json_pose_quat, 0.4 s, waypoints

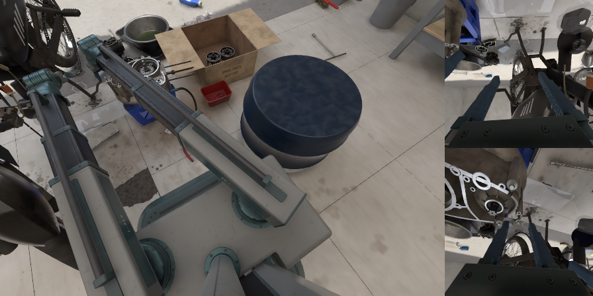R 896 95 334, 49 16 -85, -31 95 0, 40. L 878 248 396, 80 7 -59, -9 100 0, 80. Camera 15 -31 978, 38 -22 -90, -51 -86 0
{"right": {"position": [0.896, 0.095, 0.334], "rotation": [0.267, -0.150, 0.951, 0.045], "gripper": 0.040}, "left": {"position": [0.878, 0.248, 0.396], "rotation": [0.452, -0.041, 0.891, 0.020], "gripper": 0.080}}

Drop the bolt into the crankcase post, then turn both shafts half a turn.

{"right": {"position": [0.896, 0.094, 0.345], "rotation": [0.268, -0.149, 0.951, 0.045]}, "left": {"position": [0.878, 0.248, 0.406]}}
